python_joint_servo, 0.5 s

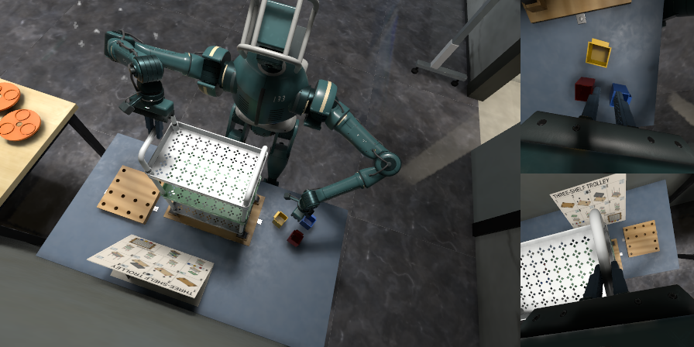R joints 132 59 -91 109 108 -103 -127, 407 -263 1226, 33 0 -94, -1 -100 -1, 16. L joints 88 64 -122 115 -107 60 -56, 360 295 791, 0 0 -100, -92 38 0, 26. Torso joints 394. Base. Camera 763 111 1949, -42 -3 -91, -30 95 10
right.servo_j([2.308, 1.025, -1.591, 1.907, 1.881, -1.799, -2.214])
right.gripper.move(0.016)
left.servo_j([1.534, 1.111, -2.130, 2.014, -1.866, 1.049, -0.979])
left.gripper.move(0.026)
torso.move(0.394)
base.move(0.000, 0.000, 0.000)

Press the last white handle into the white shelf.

right.servo_j([2.284, 1.047, -1.593, 1.943, 1.866, -1.773, -2.202])
right.gripper.move(0.002)
